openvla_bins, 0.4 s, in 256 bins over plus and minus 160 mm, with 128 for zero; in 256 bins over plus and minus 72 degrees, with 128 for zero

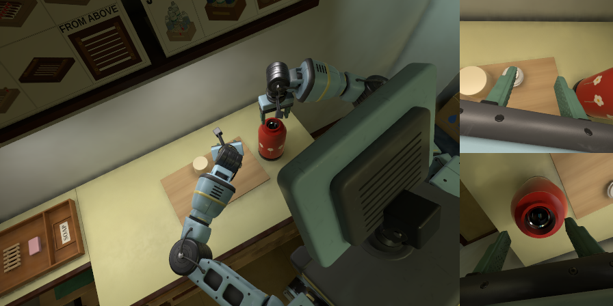R 168 -133 972, 11 47 88, -96 27 -3, 80. L -13 -33 1027, -4 -27 96, 98 -20 -1, 56. Base. Camera 1853, -10 -47 -87

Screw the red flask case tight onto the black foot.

123 130 127 127 128 127 184 108 161 170 127 122 119 129 128 128 128
